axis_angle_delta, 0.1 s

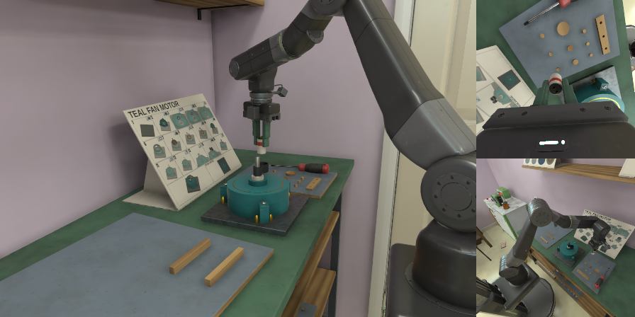R 555 -364 140, 1 -1 -100, -92 40 -2, 26. Base. Camera 187 648 403, 39 -88 -28, -92 -40 -3

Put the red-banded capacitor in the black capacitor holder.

position: -1.9 5.2 2.1; rotation: 0.59 0.69 -0.41 0.9; gripper: 0.0
base: 0.0 0.0 0.0
